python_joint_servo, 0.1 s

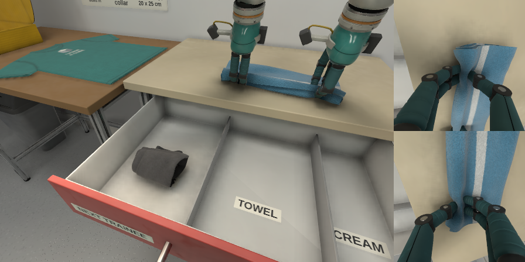R joints 85 20 -70 35 73 -68 35, 670 -101 824, 25 0 -97, 97 -3 25, 9, tips 0 -11 145, 12 15 147, -12 15 147. L joints 88 15 -75 27 -102 66 30, 673 86 821, 24 0 -97, 97 -2 24, 10, tips 0 23 146, 12 -3 147, -12 -4 147. Torso joints 476. Base. Head 20 40. Camera 187 29 1038, 72 26 -64, 34 -94 0
right.servo_j([1.483, 0.344, -1.221, 0.609, 1.267, -1.180, 0.619])
right.gripper.move(0.009)
right.move_thumb(0.000, -0.011, 0.145)
right.move_index(0.012, 0.015, 0.147)
right.move_middle(-0.012, 0.015, 0.147)
left.servo_j([1.529, 0.264, -1.311, 0.471, -1.773, 1.143, 0.523])
left.gripper.move(0.010)
left.move_thumb(0.000, 0.023, 0.146)
left.move_index(0.012, -0.003, 0.147)
left.move_middle(-0.012, -0.004, 0.147)
torso.move(0.476)
base.move(0.000, 0.000, 0.000)
head.move(0.351, 0.698)

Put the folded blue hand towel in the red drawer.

right.servo_j([1.534, 0.387, -1.184, 0.680, 1.298, -1.298, 0.611])
right.gripper.move(0.000)
right.move_thumb(0.000, 0.001, 0.140)
right.move_index(0.012, 0.003, 0.143)
right.move_middle(-0.012, 0.005, 0.143)
left.servo_j([1.577, 0.378, -1.304, 0.681, -1.753, 1.270, 0.644])
left.gripper.move(0.000)
left.move_thumb(0.000, 0.009, 0.141)
left.move_index(0.012, 0.007, 0.142)
left.move_middle(-0.012, 0.005, 0.142)
